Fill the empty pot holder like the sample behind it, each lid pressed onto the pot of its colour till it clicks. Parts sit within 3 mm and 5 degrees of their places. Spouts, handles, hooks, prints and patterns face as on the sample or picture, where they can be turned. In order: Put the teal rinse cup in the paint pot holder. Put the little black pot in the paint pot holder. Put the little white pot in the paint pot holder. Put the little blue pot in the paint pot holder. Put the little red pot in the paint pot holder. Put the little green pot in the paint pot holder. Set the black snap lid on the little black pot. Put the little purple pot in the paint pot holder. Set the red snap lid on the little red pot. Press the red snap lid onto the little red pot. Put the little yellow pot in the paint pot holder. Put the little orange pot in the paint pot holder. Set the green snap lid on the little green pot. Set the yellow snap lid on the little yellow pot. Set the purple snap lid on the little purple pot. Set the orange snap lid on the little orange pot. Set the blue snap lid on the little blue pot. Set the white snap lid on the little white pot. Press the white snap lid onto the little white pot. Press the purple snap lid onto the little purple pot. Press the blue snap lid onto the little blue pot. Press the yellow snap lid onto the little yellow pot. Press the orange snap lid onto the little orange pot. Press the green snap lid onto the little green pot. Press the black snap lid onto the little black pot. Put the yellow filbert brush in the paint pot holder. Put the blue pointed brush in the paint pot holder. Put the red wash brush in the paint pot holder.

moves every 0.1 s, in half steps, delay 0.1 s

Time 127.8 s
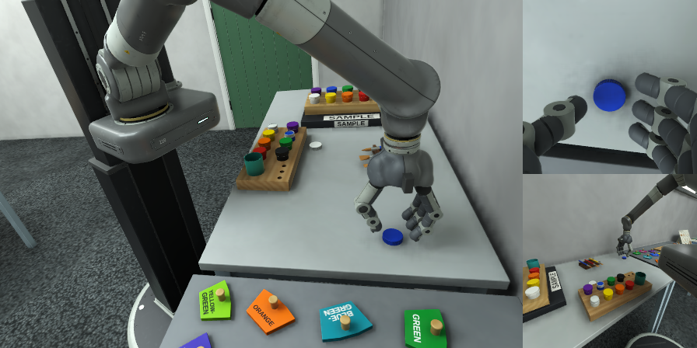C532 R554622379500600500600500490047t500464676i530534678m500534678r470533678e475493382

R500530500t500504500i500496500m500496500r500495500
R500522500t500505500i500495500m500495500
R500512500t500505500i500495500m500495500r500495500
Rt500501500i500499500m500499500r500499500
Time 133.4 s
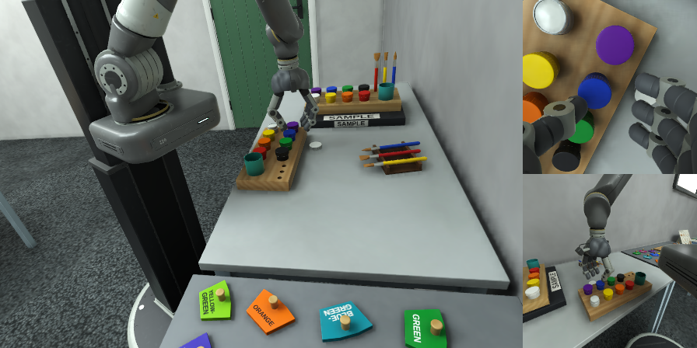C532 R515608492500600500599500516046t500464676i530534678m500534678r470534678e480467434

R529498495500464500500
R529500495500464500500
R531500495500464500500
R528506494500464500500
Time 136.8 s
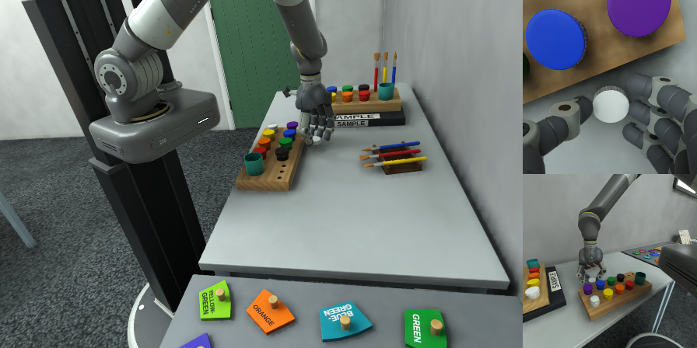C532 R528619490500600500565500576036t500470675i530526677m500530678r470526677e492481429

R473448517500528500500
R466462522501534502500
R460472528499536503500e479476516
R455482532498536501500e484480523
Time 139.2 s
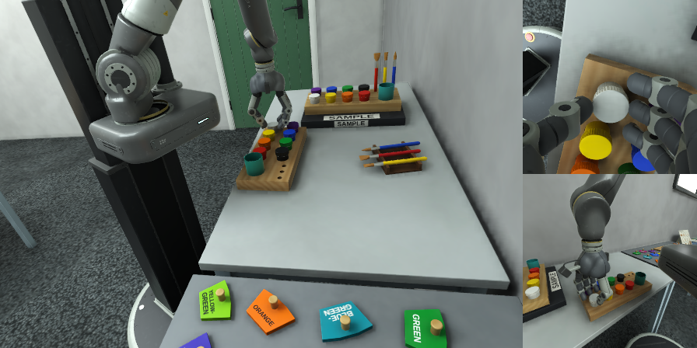C532 R495613512500600500600500499037t500470675i530526677m500530678r470526677e480467452

Rt500496500i500504500m500503500r500504500
R500500500m500503500
Ri500504500m500501500r500503500
R500498500t500504501i500497501m500495500r500497501
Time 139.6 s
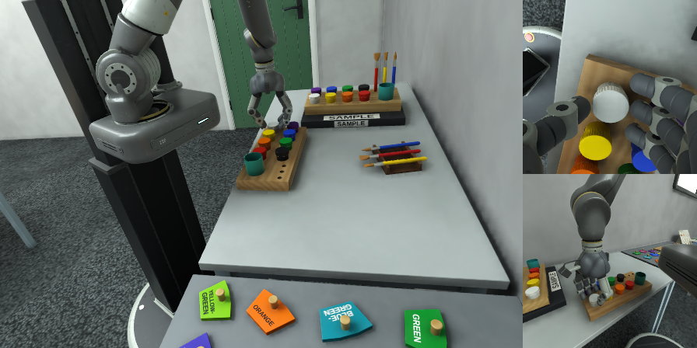C532 R495614512500600500600500499043t500467675i530529677m500533678r470530677e480467452

R500484500m500495500
R500470500t500504500m500495500r500496500e487488482
R500474500t500505500i500495500m500495500r500495500
R503486501t500506500i500494500m500495500r500495500
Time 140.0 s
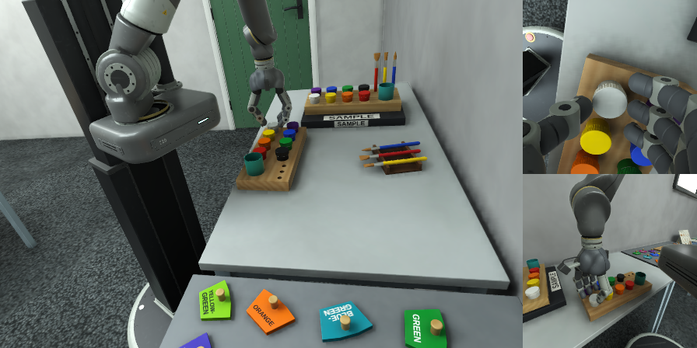C532 R495609512500600500600500499034t500470676i530526678m500528678r470527678e478465450

Ri500494500m500495500r500495500
R500502500t500505500i500494500m500495500r500495500
Rt500505500i500494500m500495500r500495500
R500502500t500505500i500494500m500495500r500495500
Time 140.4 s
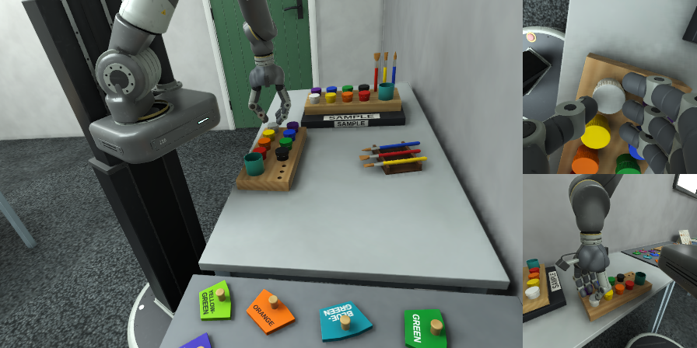C532 R496609512500600500600500499022t500476676i530519678m500522678r470521678e478465450

R500502500t500505500i500494500m500495500r500495500
R500504500t500505500i500494500m500495500r500495500
Rt500505500i500494500m500495500r500495500
R500502500t500505500i500494500m500495500r500495500
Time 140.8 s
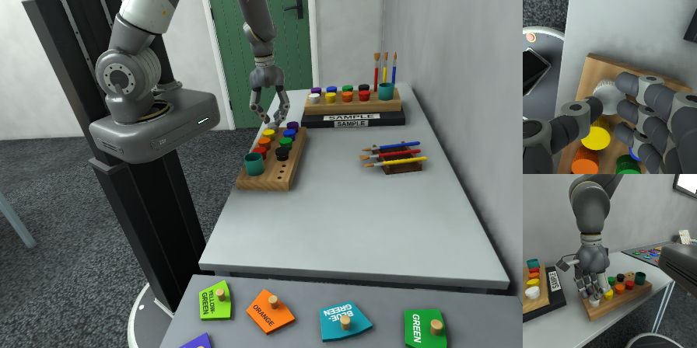C532 R496609512500600500600500499011t500482676i530512679m500516678r470515678e478465450

R499502498t500505500m500495500r500495500
R499506498t500505500m500495500r500494500
R500518500t500505500m500495500
R500530500t500502499i500498499m500499499r500499499
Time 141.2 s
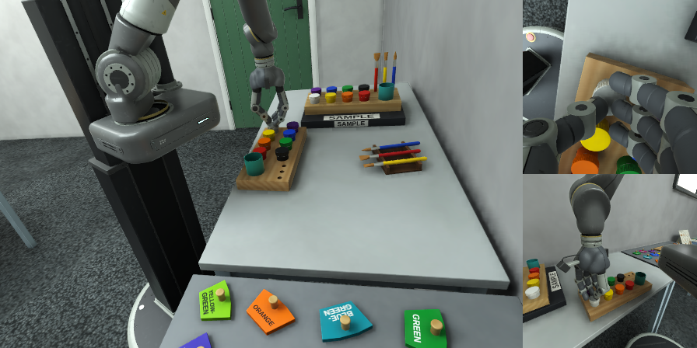C532 R496610512500600500600500499000t500487676i530508679m500510678r470509678e479466451

R500528500t500505498i500497499m500498499r500498499
Rt500507497i500496498m500496499r500497498
Rt500507498i500496498m500494499
Rm500496500
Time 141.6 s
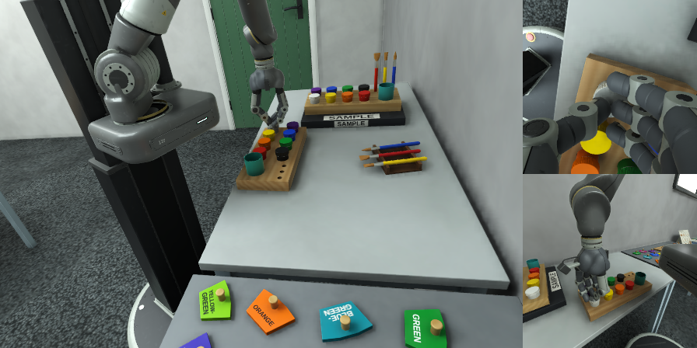C532 R496611512500600500600500499000t500491674i530504677m500509676r470506677e480466451

R501520497
R502504499
R505484497
R525482493
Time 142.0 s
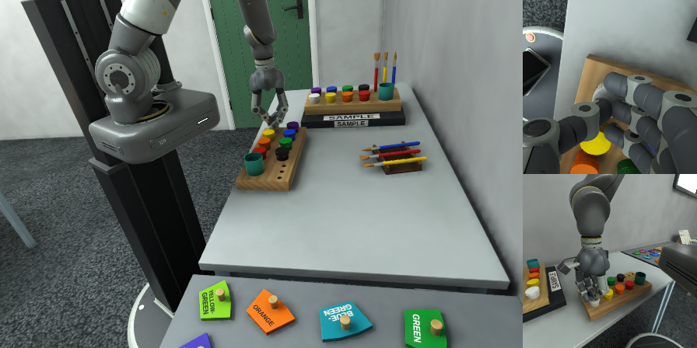C532 R496611512500600500600500499000t500491674i530503676m500510678r470505676e479466450

R549486486
R568496481
R572500479
R550506485
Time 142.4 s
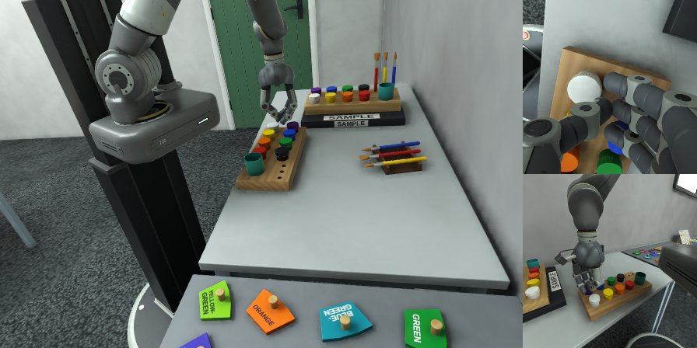C532 R508608509500600500600500499000t500491675i530503676m500510678r470505676e482468446

R522514494
R506524499
R502532499t500499500i500503501m500498499r500502501e519518507
R499526498t500501500i500502501m500498500e515516504
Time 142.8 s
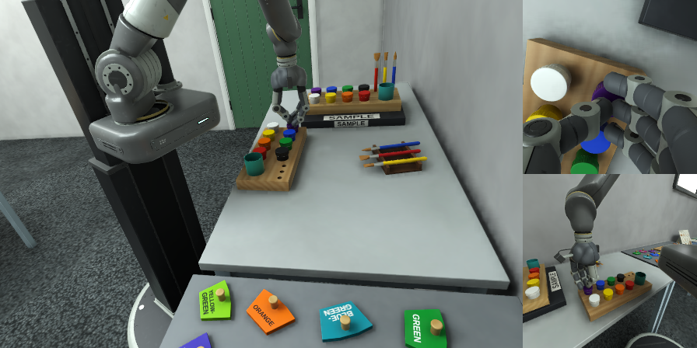C532 R513611508500600500600500499000t500491674i530503676m500510677r470505676e485471446

Rt500504499i500500501m500496500r500500501e511512506
R499524498t500505499i500498500r500498500
hold
R499522498r500499499
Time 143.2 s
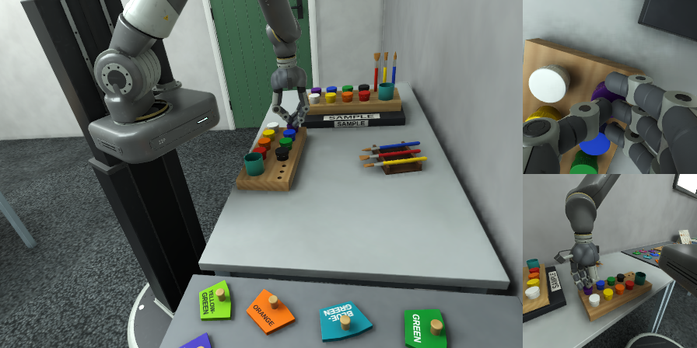C532 R513611508500600500600500499000t500491674i530503677m500510677r470505677e485471446

R499504498
R497486495
R492482473m500496499
R484486452m500495498
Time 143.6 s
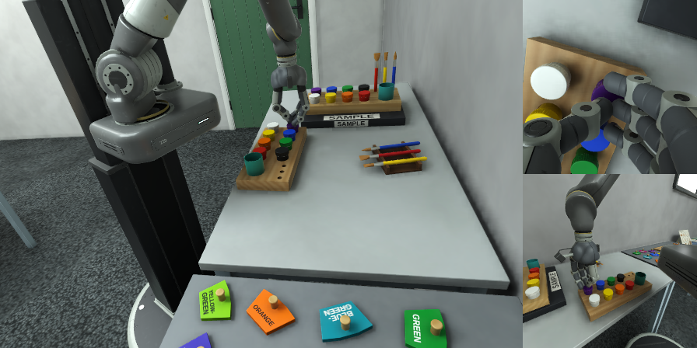C532 R512609505500600500600500499000t500491675i530502677m500511678r470504676e482468443

R484494441t500505498
R484500443r500499500
R488506461
R493514481
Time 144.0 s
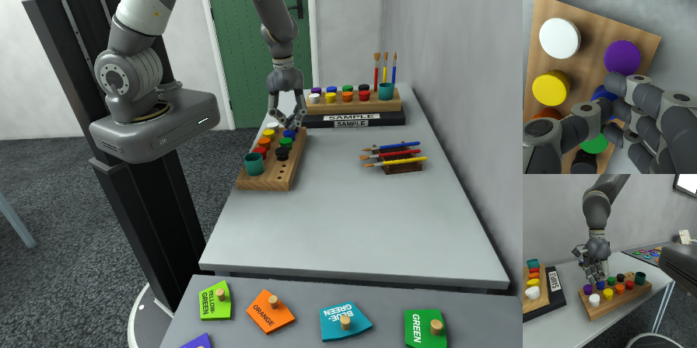C532 R509609494500600500600500499000t500492675i530502677m500511678r470504676e477465438

R499526494m500494498e518514500
R500532500t500499500i500503501m500497499r500503501e524520504
R499526498t500501500i500502501m500497500r500502501
Rt500504499i500501500m500495499r500500501
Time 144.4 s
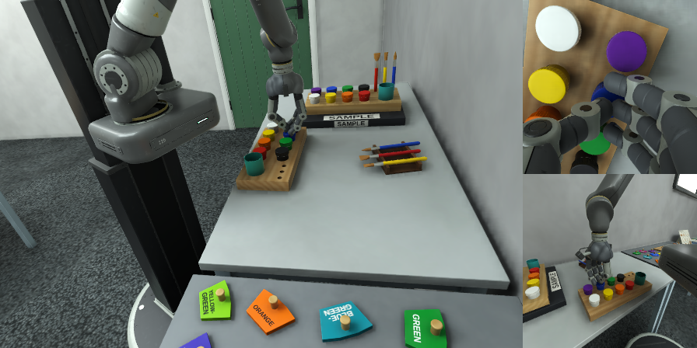C532 R509611493500600500600500499000t500491674i530504677m500510677r470505677e479466438

Rt500505498i500499499r500499499
Rr500498499
R499522498
R499504498t500505499
R496486500
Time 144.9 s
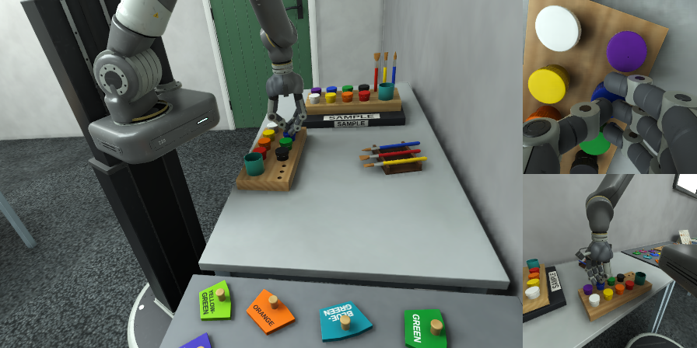C532 R509611493500600500600500499000t500491674i530503676m500510677r470504676e479466437

R474482506
R449486513
R432494521
R429500522
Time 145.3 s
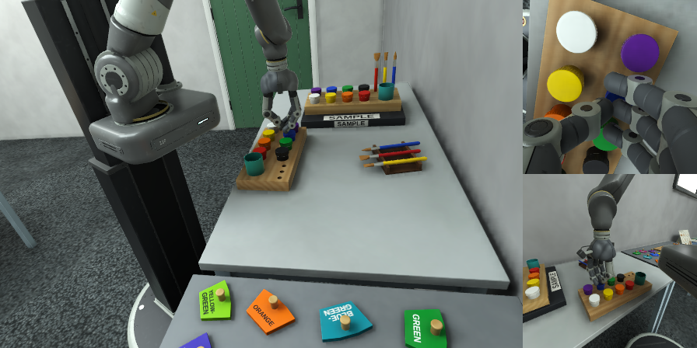C532 R501608495500600500600500499000t500492675i530503676m500511678r470504676e473462440

R450506512
R478514504
R494526501t500502499i500501501m500495499r500501501
R498532501t500499500i500502501m500497499r500503501
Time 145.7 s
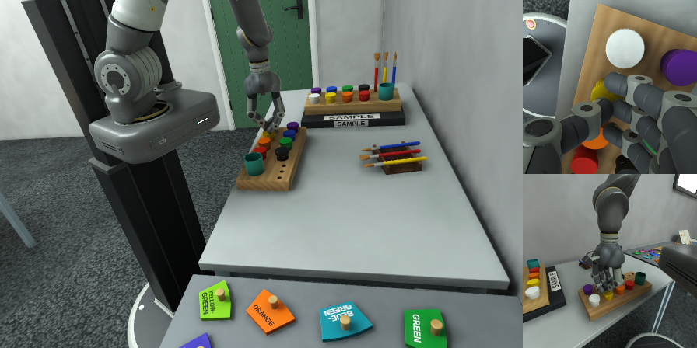C532 R492610498500600500600500499000t500492675i530503676m500511678r470504676e473461444

R498526501t500501500m500496500r500502501
Rt500504499i500499500m500495500r500499500
Ri500498499m500495500
R499524498
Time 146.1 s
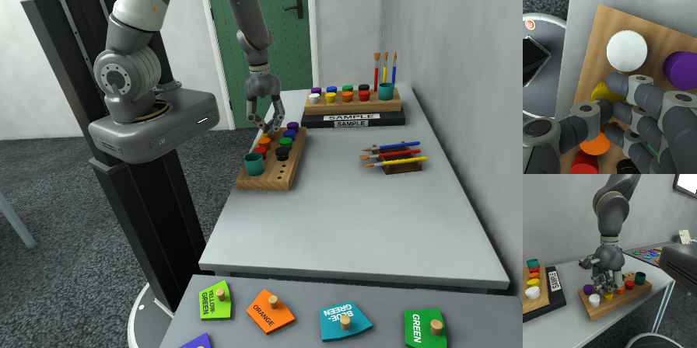C532 R492611498500600500600500499000t500492674i530504677m500510677r470505677e473461445

R499520498
R499504498
R497486495e491494485
R493482475e479486474
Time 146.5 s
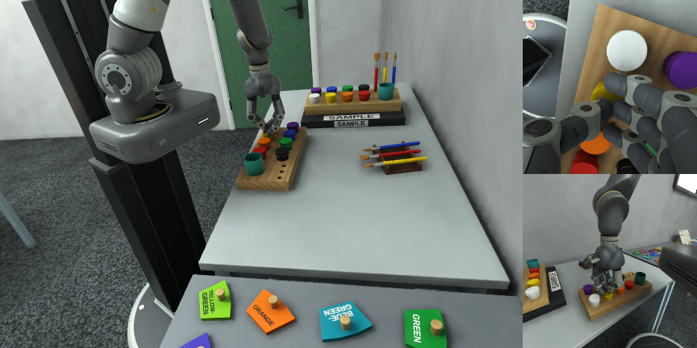C532 R492610497500600500600500499000t500492675i530502676m500511678r470504677e472460443

R488486450t500505498m500494498e471480472
R485494441e469480471
R484500443e473486475
R488508461e487494486
